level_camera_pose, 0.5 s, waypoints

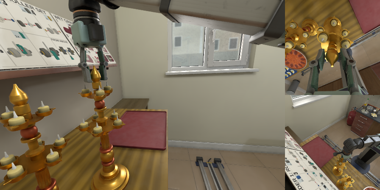R -137 33 372, 1 100 0, 68 0 73, 37. Camera 403, -1 25 97, 100 6 0
R466508343501600500568500573037

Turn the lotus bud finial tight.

R466508343500600500595500470025
